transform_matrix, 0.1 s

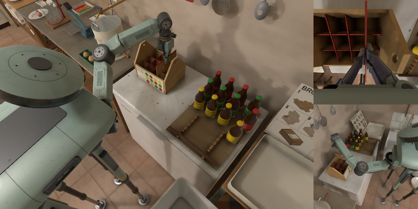R 760 -2 192, 0 0 -100, -12 -99 0, 2. Base. Camera 42 -525 945, 44 40 -81, 58 -81 -8
matrix: 0.993 -0.120 -0.003 0.760 -0.120 -0.993 0.001 -0.002 -0.003 0.000 -1.000 0.192; gripper: 0.002
base: 0.000 0.000 0.000

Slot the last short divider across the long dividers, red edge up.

matrix: 0.993 -0.122 -0.002 0.760 -0.122 -0.993 0.000 -0.002 -0.002 0.000 -1.000 0.178; gripper: 0.000
